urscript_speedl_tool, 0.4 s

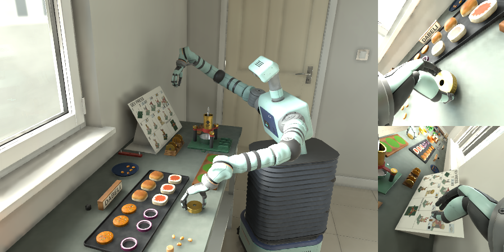R -65 442 1849, -1 100 0, -57 0 -82, 13, tips 13 27 104, 18 53 105, 3 53 105. L 29 714 999, 0 100 0, 100 0 0, 53, tips 13 -7 105, 18 -73 105, 3 -73 105. Base. Camera 1531, 0 36 93, 100 -1 0

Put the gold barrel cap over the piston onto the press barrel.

speedl(in_tool([0.000, 0.000, 0.000, 0.00, 0.00, 0.00]), a=5) # right
rq_move(213) # right
set_thumb([0.000, 0.000, 0.000]) # right
set_index([0.000, 0.000, 0.000]) # right
set_middle([0.000, 0.000, 0.000]) # right
speedl(in_tool([0.117, 0.013, -0.084, 0.00, 0.00, 0.00]), a=5) # left
rq_move(135) # left
set_thumb([0.000, 0.000, 0.000]) # left
set_index([0.000, 0.000, 0.000]) # left
set_middle([0.000, 0.000, 0.000]) # left
set_base([0.000, 0.000, 0.000])
